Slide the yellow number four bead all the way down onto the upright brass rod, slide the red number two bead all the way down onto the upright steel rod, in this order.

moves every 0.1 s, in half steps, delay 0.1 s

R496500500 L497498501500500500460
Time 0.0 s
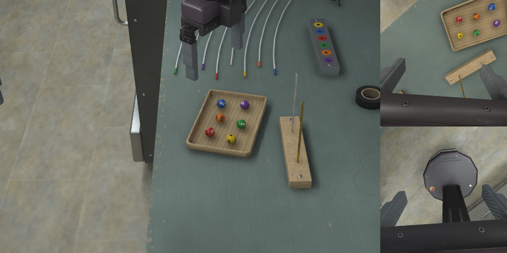C538 R419627422500600500435500424110e356543377 L507645482500600500565500576110e450557529

L497502501502506501460
R497498501 L498510503503518502460
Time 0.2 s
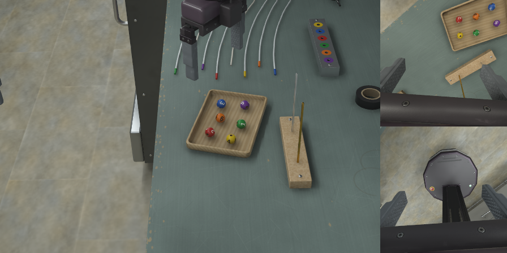C538 R419627422500600500435500424110e356543377 L507645482500600500565500576110e450557529

L499520506506534506500
L500530512511550509500
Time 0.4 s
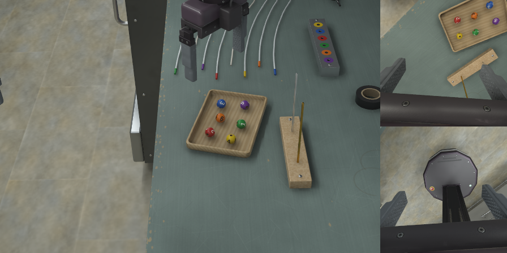C538 R419627422500600500435500424110e356543377 L507646482499600501570500571109e451557528

L501536514516558509460e528502459
L500534512517562507460e529508461
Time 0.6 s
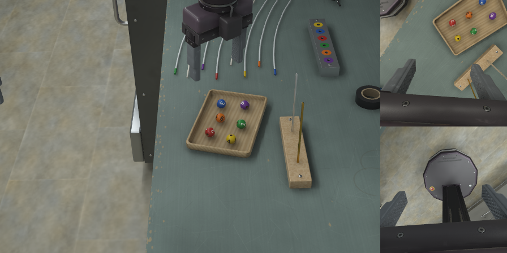C538 R419627422500600500435500424110e356543377 L508651484495600508585500552073e452556523

L500532512515564506463e526512466
L500530512516562504500e521510471
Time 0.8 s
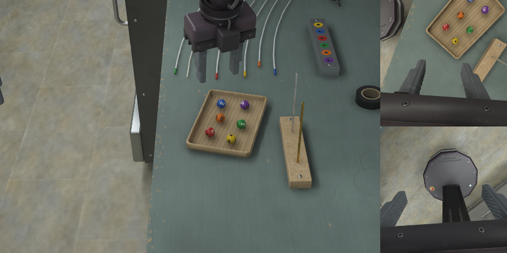C538 R419627422500600500435500424110e356543377 L508655485495599515595500530044e455557519

L500528512518562501500e520510477
L500528512519564499500e517510482
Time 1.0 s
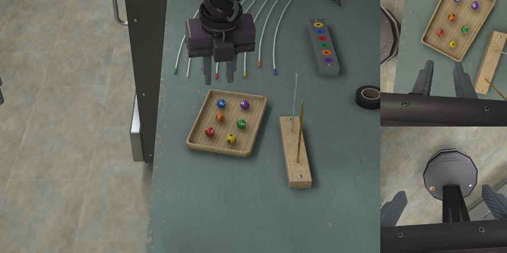C538 R419627422500600500435500424110e356543377 L509658486498598522600500507029e458558517

L500528512518564496500e515514495
L501528510517562494500e509508496
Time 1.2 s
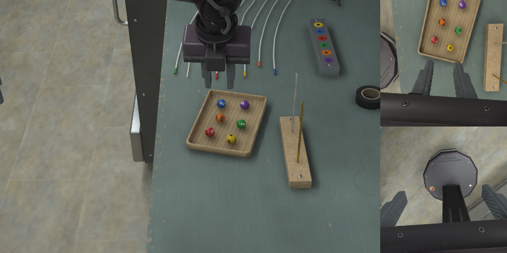C538 R419627422500600500435500424110e356543377 L509662487505596529598500482029e459559515

L503526511516562493500e506512506
L501526510515562490500e505516515
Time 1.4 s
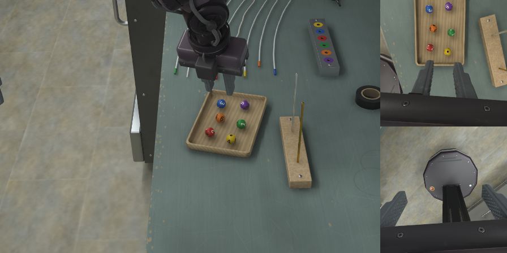C538 R419627422500600500435500424110e356543377 L510665489514594532591500459029e460560515

L501526510513562489500e502510517
L502526508514562487500
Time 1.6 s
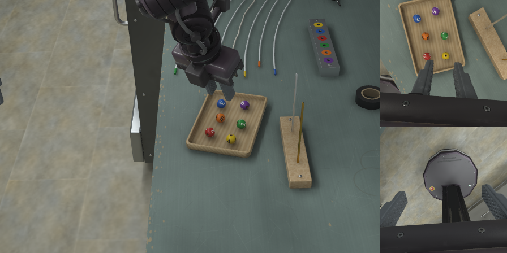C538 R419627422500600500435500424110e356544377 L510668490526591533579500438029e460561517

L502528508512562486500
R497500498 L502528508509564484500
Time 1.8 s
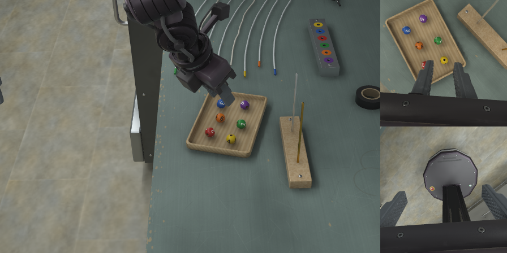C538 R419627422500600500435500424110e356543377 L511672491537588530562500421029e460561519

L502528508507564483500
L502530508505562482500e477508549
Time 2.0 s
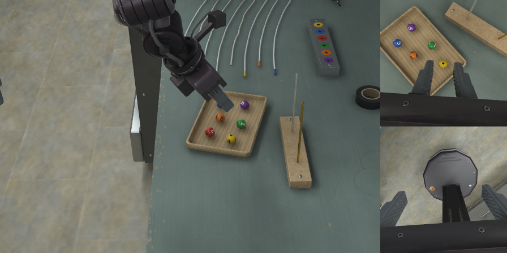C538 R419627422500600500435500424110e356543377 L511675491549585522541500409029e459562523

L503530506503562483500e472502541
L502530504500560484500e472500537
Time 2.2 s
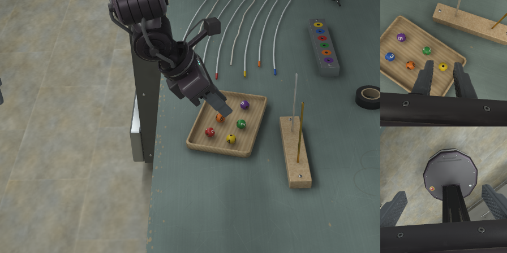C538 R419627422500600500435500424110e356543377 L512679492558581511518500402029e456563528

L502530504500556484500e478514543
L503532502498554483500e492524534
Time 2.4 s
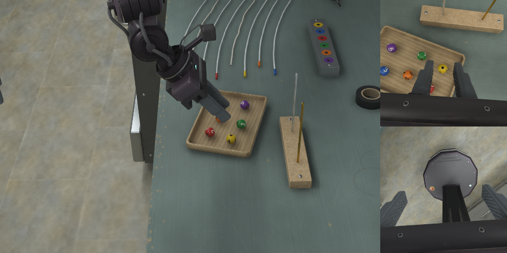C538 R419627422500600500435500424110e356543377 L512682493563577498496500400029e453563532

L507526499497548485500
L506516501497534489500
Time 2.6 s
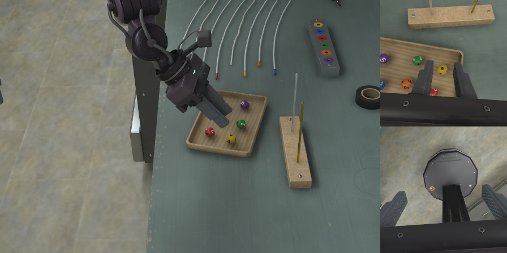C538 R419627422500600500435500424110e356544377 L513686493566574485477500403029e452565536

L501510498497520494500
hold
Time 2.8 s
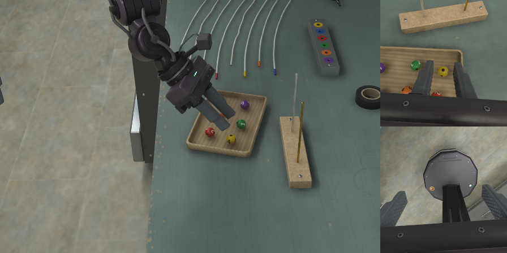C538 R419627422500600500435500424110e356543377 L514688493566571477467500406029e453567537

L498498499500502500500
L497498501
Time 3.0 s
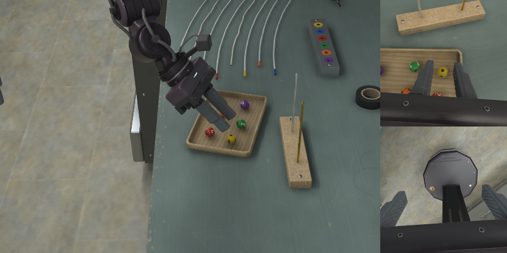C538 R419627422500600500435500424110e356544377 L514688493566571475465500406029e453568537

hold
hold
hold
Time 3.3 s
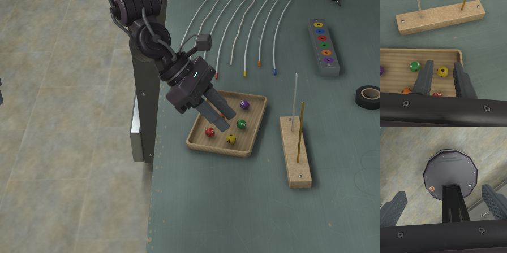C538 R419627422500600500435500424110e356544377 L514688493566571475465500406029e453568537

L496498500
hold
hold
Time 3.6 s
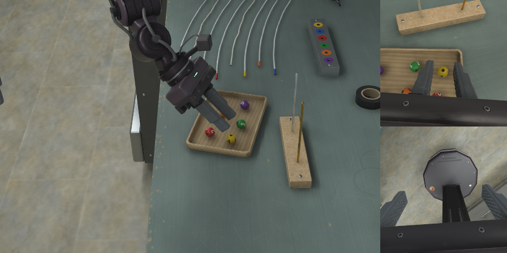C538 R419627422500600500435500424110e356543377 L514688493566571475465500406029e453568537

hold
L505522496
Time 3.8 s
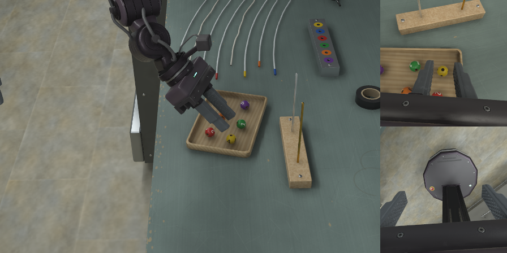C538 R419627422500600500435500424110e356543377 L514688493566571475465500406029e453568537

L510546494
L509544496
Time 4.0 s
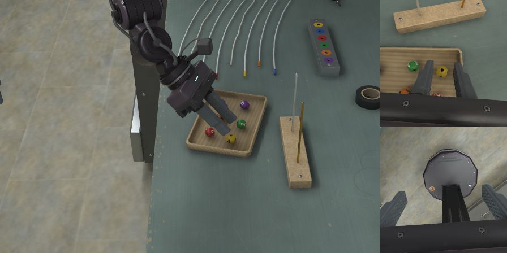C538 R419627422500600500435500424110e356543377 L514690492566571475464500407029e454570538

L505526499
L501512498
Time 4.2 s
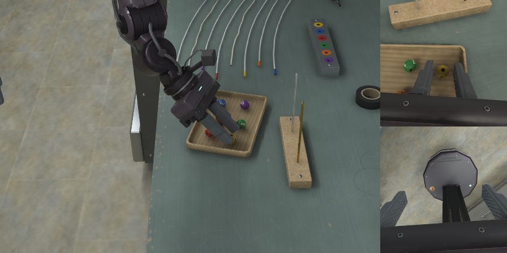C538 R419627422500600500435500424110e356544377 L516696492566571475465500406029e456576540

L497504498
L497500498
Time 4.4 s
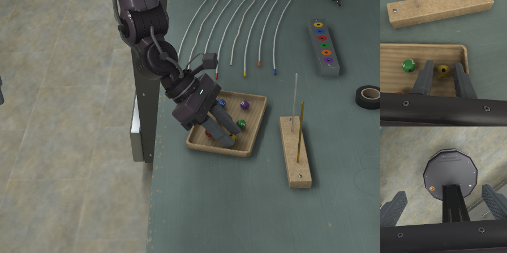C538 R419627422500600500435500424110e356543377 L516698492566571475465500406029e457579541

hold
hold
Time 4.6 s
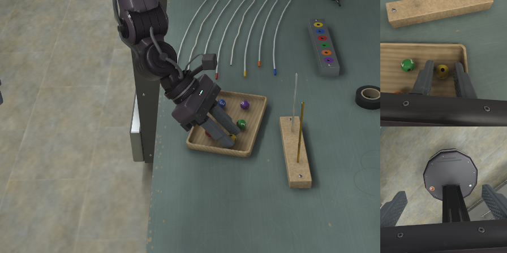C538 R419627422500600500435500424110e356543377 L516698491566571475465500406029e457579541

L499498502500500500471
L497498501
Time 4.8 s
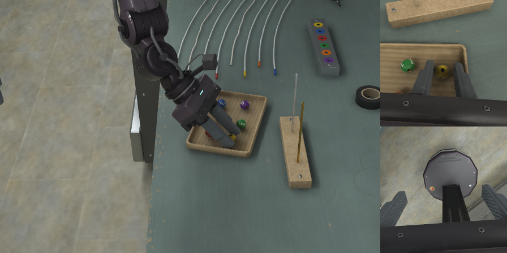C538 R419627422500600500435500424110e356543377 L516698492566571475465500406029e457579541

hold
hold
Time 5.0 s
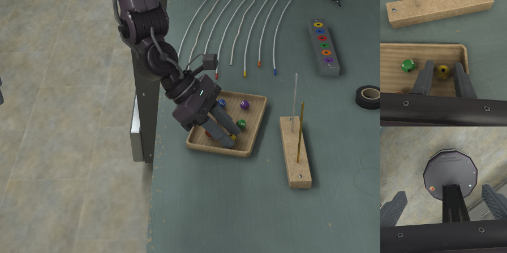C538 R419627422500600500435500424110e356543377 L516698492566571475465500406029e457579541

hold
hold
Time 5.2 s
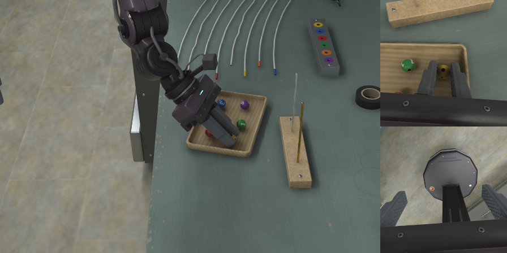C538 R419627422500600500435500424110e356543377 L516698492566571475465500406019e457579541

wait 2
L498478499
L501456498
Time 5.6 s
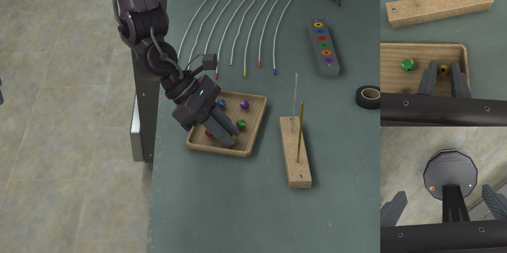C538 R419627422500600500435500424110e356543377 L516698492566571475465500406019e457579541

L511434488504506498500
L524422479509510496500
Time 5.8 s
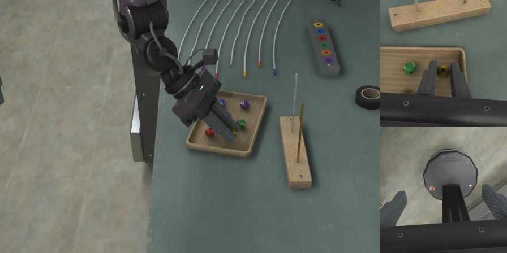C538 R419627422500600500435500424110e356543377 L516694491566571475465500406019e456574540

L533420470509510496500
L538422466509508496500e483458477
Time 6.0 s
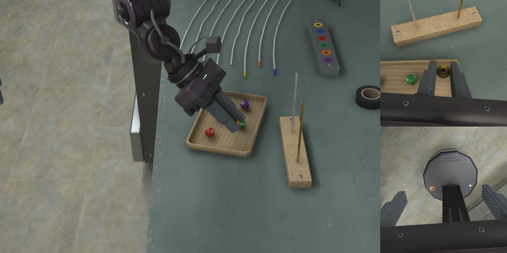C538 R419627422500600500435500424110e356543377 L519685489566571475461504408019e453568538

L541426464e490466478
L544428463e491476483
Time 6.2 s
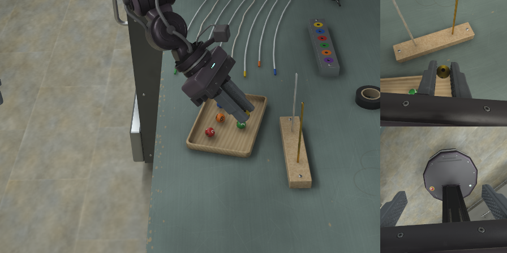C538 R419627422500600500435500424110e356543377 L523677485566571475458507409019e451563535

L546430464e495484485
L545434466e500486484
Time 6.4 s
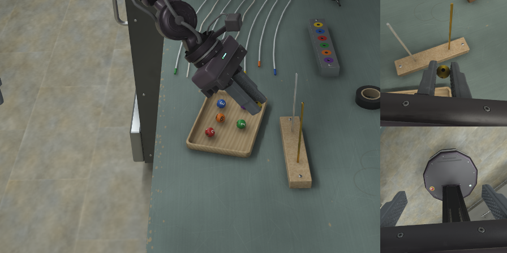C538 R419627422500600500435500424110e356543377 L529669481566571475458508410019e449560533

L538444469e505494487
L532458477e507506499
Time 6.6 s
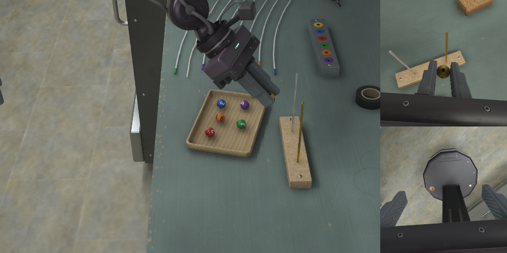C538 R419627422500600500435500424110e356543377 L534662478566571475458508410019e449558532

L524472486e509516508
L516482493e508516509
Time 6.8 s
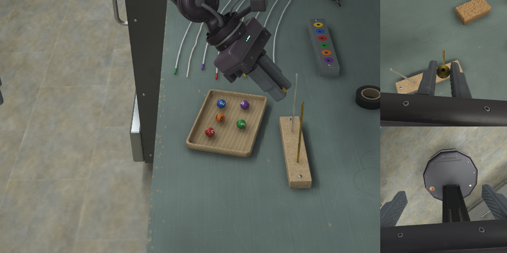C538 R419627422500600500435500424110e356543377 L538658475566571475458508410019e449558531

hold
L498496499
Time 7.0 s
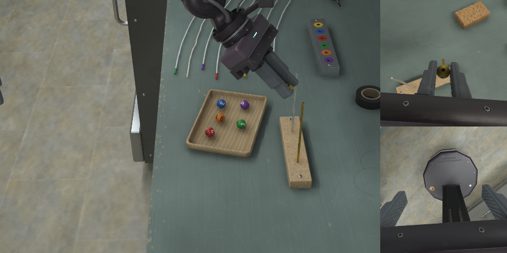C538 R419627422500600500435500424110e356543377 L540656474566571475458508410019e450560533

hold
hold
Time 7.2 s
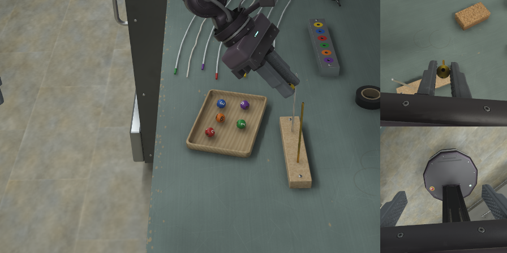C538 R419627422500600500435500424110e356543377 L540656474566571475458508410019e450560533

L506500497
L515500495
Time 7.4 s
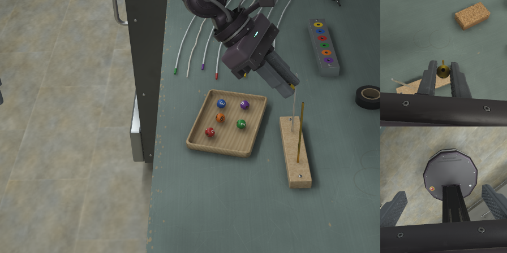C538 R419627422500600500435500424110e356543377 L540656474566571475458508410019e450560533

L521504491
L522506490
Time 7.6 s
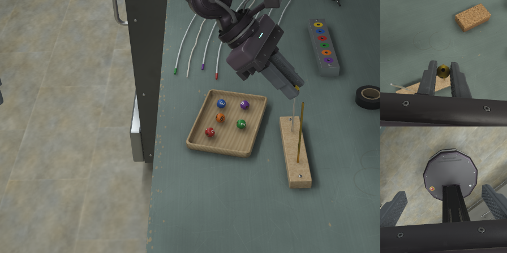C538 R419627422500600500435500424110e356543377 L542656473566571475458508410019e451561532

L515506495
L505504499
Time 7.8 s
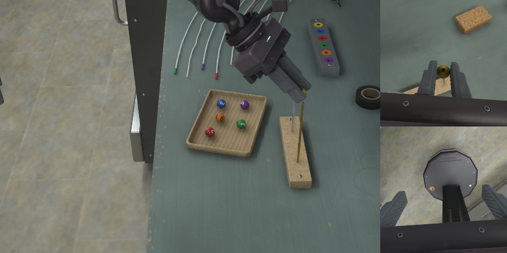C538 R419627422500600500435500424110e356543377 L545657472566571475458508410019e454562531

L498504499
L497504498
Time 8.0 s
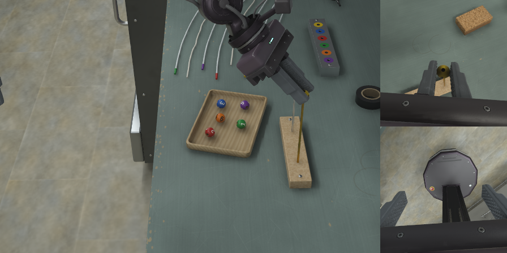C538 R419627422500600500435500424110e356543377 L546658472566571475458508410019e455563530

L497504498
L497504501
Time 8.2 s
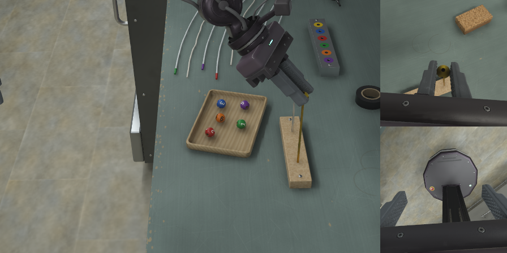C538 R419627422500600500435500424110e356543377 L546659471566571475458508410019e455563530

L497506501
L497506501
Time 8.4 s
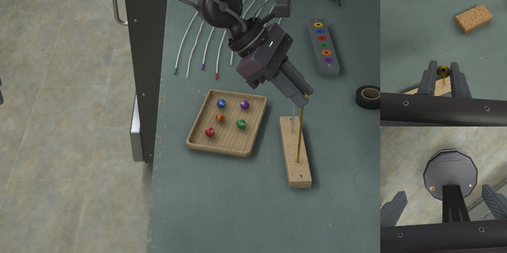C538 R419627422500600500435500424110e356543377 L546659471566571475458508410019e455564530

hold
hold
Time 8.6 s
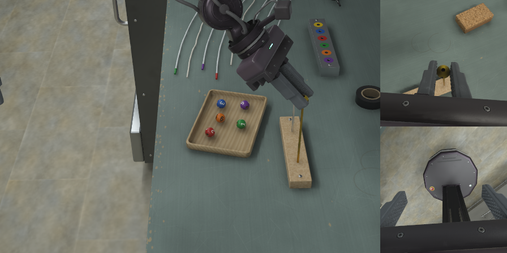C538 R419627422500600500435500424110e356543377 L546660471566571475458508410019e456564530

hold
hold
hold
L497496501
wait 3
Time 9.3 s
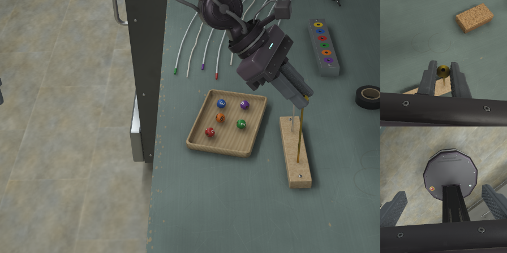C538 R419627422500600500435500424110e356543377 L546660472566571475458508410019e456564530

L496514500
L496534500
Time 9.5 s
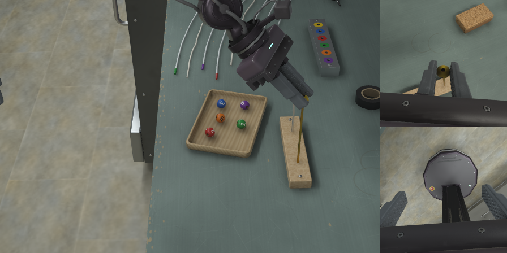C538 R419627422500600500435500424110e356543377 L546660472566571475458508410019e456564530

L497556501
L497570501
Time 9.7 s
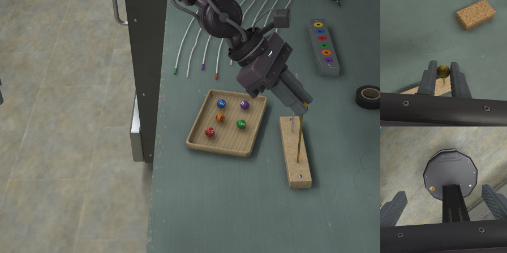C538 R419627422500600500435500424110e356543377 L546665471566571475458508410019e458566530

L498576499e536546489
L496578500e537550484
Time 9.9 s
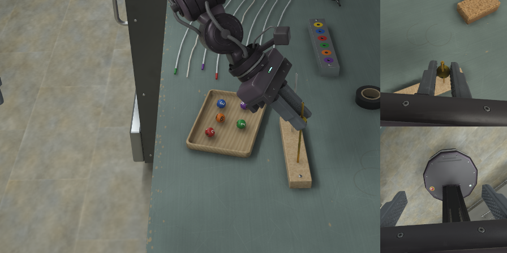C538 R419627422500600500435500424110e356543377 L546674472566571475458508410019e461571530

L496574500e531548486
L497564501
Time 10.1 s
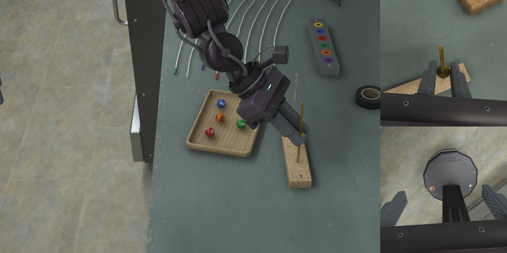C538 R419627422500600500435500424110e356543377 L546683472566571476458508410019e465576528

L497544501
L496528500
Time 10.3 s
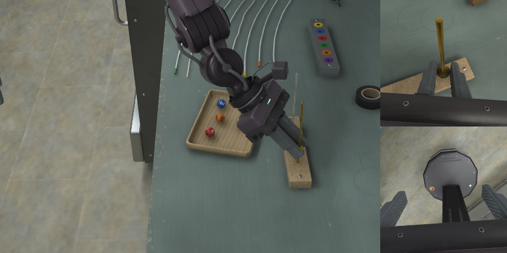C538 R419627422500600500435500424110e356543377 L546690472566571475458508410019e468581527

L496514500
L497506501
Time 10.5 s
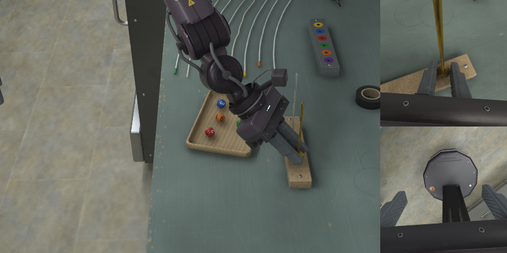C538 R419627422500600500435500424110e356543377 L546693471566571475458508410019e469583526

L497502501
hold
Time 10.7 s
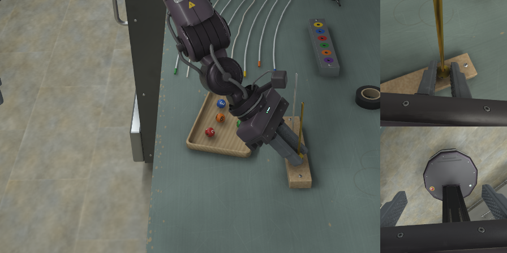C538 R419627422500600500435500424110e356543377 L546694472566571475458508410019e469584526

hold
L497496501500500500510
hold
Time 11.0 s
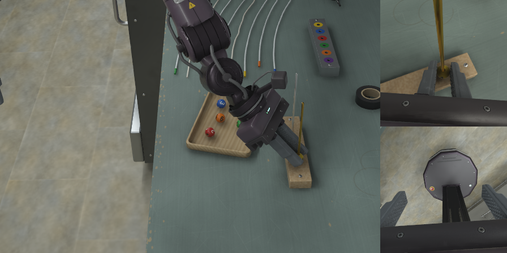C538 R419627422500600500435500424110e356543377 L546694471566571475458508410019e469584526

hold
hold
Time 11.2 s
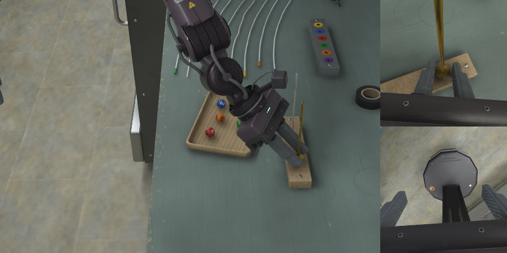C538 R419627422500600500435500424110e356543377 L546693471566571475458508410024e469584526

hold
hold
L484486504
